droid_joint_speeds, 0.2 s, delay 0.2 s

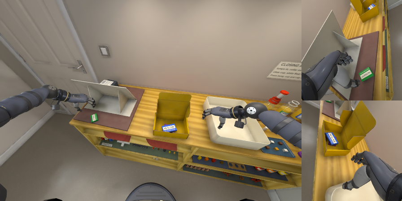R joints 23 75 -37 101 93 -47 -32, 481 -372 994, 0 0 -100, 73 68 0, 83, tips 14 -2 125, 21 95 125, 4 96 125, -12 96 122, -27 97 106. L joints 79 59 -101 57 136 -55 -85, 593 442 990, 8 4 -100, -47 88 0, 65, tips 15 -7 124, 21 -86 125, 4 -87 125, -12 -87 122, -28 -89 109. Torso joints 830. Base. Head 0 46. Camera 131 0 1543, 70 0 -72, 0 -100 0

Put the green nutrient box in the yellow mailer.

[0.02, -0.01, 0.00, 0.00, -0.02, -0.02, 0.02, 0.14, 0.000, 0.000, 0.000, 0.000, 0.000, 0.000, 0.000, 0.000, 0.000, 0.000, 0.000, 0.000, 0.000, 0.000, 0.000, -0.17, -0.18, -0.05, -0.31, 0.22, 0.04, -0.27, 0.32, 0.000, 0.000, 0.000, 0.000, -0.008, 0.000, 0.000, -0.008, 0.000, 0.000, -0.008, 0.000, 0.000, 0.000, 0.000, -0.003, 0.000, 0.000, 0.00, 0.00, 0.00]
